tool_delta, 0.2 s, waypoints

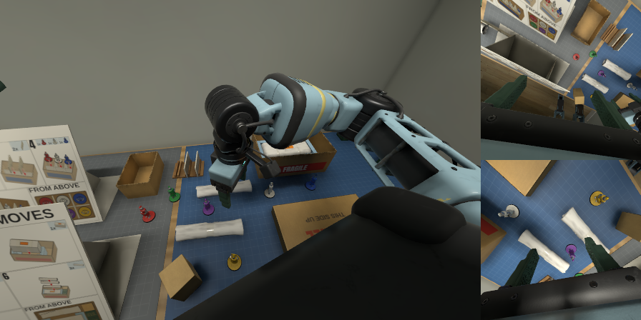R -15 339 229, 0 100 0, -41 0 -91, 79. L -379 78 191, 0 100 0, 90 0 44, 110. Base. Head -26 46. Camera 504, 0 72 70, 100 0 0

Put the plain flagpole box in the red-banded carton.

R486552502499500511500 L500500500500500500500 B500500500
